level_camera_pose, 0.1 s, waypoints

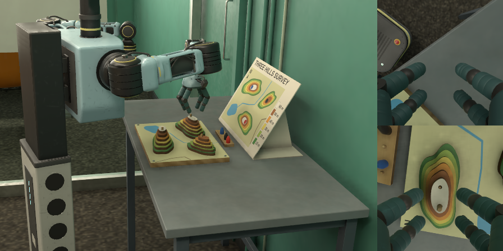R 33 581 1816, 0 100 0, -89 0 -46, 36, tips 19 -26 131, 19 26 131, -19 26 131, -19 -26 131. L -227 556 2029, 0 100 0, 38 0 92, 32, tips 18 24 131, 19 -24 131, -19 -24 131, -19 24 131. Base. Camera 1521, 1 34 94, 100 -3 0
R508645704500600500411500454036t500500500i500500500m500500500r500500500 L443639757500600500538500592032t500500500i500500500m500500500r500500500 B500500500

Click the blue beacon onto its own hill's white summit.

R512639688500600500408500462037t500499500i500501500m500501500r500499500 L443639757500600500539500592031r500500499
